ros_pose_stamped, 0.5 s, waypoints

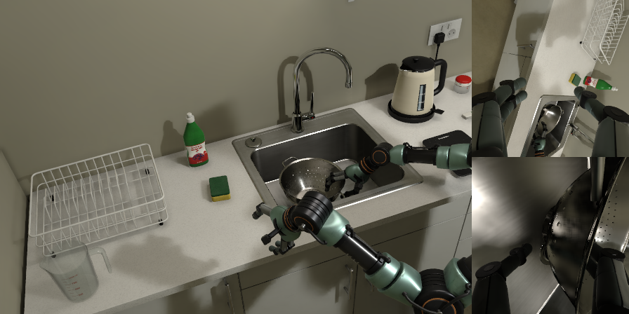R 638 -216 800, 61 20 -77, 72 26 64, 57, tips 0 -37 145, 12 37 147, -12 36 146. L 664 307 1110, 61 -24 -75, 69 -30 66, 74, tips 0 47 145, 12 -45 146, -12 -45 147. Camera 276 1029 2021, 41 -66 -62, -88 -45 -10
right_pose: {position: {x: 0.6377, y: -0.2157, z: 0.7996}, orientation: {x: 0.540, y: 0.769, z: 0.275, w: 0.203}}
right_gripper: {position: 0.0568}
right_thumb: {thumb_x: 0.0000, thumb_y: -0.0373, thumb_z: 0.1455}
right_index: {index_x: 0.0115, index_y: 0.0369, index_z: 0.1466}
right_middle: {middle_x: -0.0115, middle_y: 0.0363, middle_z: 0.1463}
left_pose: {position: {x: 0.6643, y: 0.3069, z: 1.1104}, orientation: {x: 0.782, y: 0.516, z: 0.204, w: 0.285}}
left_gripper: {position: 0.0744}
left_thumb: {thumb_x: 0.0000, thumb_y: 0.0466, thumb_z: 0.1453}
left_index: {index_x: 0.0115, index_y: -0.0450, index_z: 0.1465}
left_middle: {middle_x: -0.0115, middle_y: -0.0449, middle_z: 0.1465}

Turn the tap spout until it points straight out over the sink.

right_pose: {position: {x: 0.6042, y: -0.2802, z: 0.9634}, orientation: {x: 0.384, y: 0.861, z: 0.235, w: 0.238}}
right_gripper: {position: 0.0798}
right_thumb: {thumb_x: 0.0000, thumb_y: -0.0492, thumb_z: 0.1454}
right_index: {index_x: 0.0115, index_y: 0.0482, index_z: 0.1462}
right_middle: {middle_x: -0.0115, middle_y: 0.0481, middle_z: 0.1462}
left_pose: {position: {x: 0.6640, y: 0.3068, z: 1.1107}, orientation: {x: 0.782, y: 0.516, z: 0.204, w: 0.286}}
left_gripper: {position: 0.0745}
left_index: {index_x: 0.0115, index_y: -0.0454, index_z: 0.1465}
left_middle: {middle_x: -0.0115, middle_y: -0.0452, middle_z: 0.1465}
